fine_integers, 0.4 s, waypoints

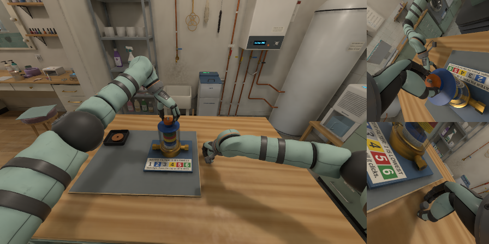R 560 -96 12, 0 0 -100, 94 34 0, 30, tips 13 18 104, 18 60 105, 3 61 105. L 601 71 190, 1 0 -100, 38 93 0, 28, tips 17 -18 104, 17 -61 106, 3 -57 105. Base. Head 1 28. Camera 153 1 499, 81 2 -58, 2 -100 0
55969,-9592,1200,-17985,-25742,-5,2952,1254,1825,10408,1761,5999,10485,327,6075,10485,60089,7105,18973,6069,30764,25,2788,1678,-1837,10448,1672,-6092,10558,282,-5678,10451,0,0,0,241,4954

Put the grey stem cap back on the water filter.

55903,-9587,1249,-17989,-25747,-12,2065,1254,2224,10409,1759,5571,10487,328,5499,10487,59930,7200,19054,6023,30790,111,3050,1678,-1735,10456,1672,-6193,10558,282,-5777,10456,-1,-11,1,246,4955
